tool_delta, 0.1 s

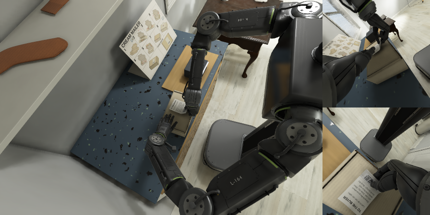R 24 864 368, -56 79 25, 73 61 -31, 0, tips 13 33 104, 19 43 105, 5 41 104, -9 36 47, -18 35 43. L -77 849 234, 6 100 6, -24 8 -97, 25, tips 46 -87 62, 22 -121 81, 4 -129 85, -15 -121 82, -33 -101 74. Base. Camera 1759, -13 91 40, 99 14 0

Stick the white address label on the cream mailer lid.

Rt501514495i499493497m499493496r500500500l501499501 L500496502500500500501t500500500i500500500m500500501r500500500l500498497 B500500500
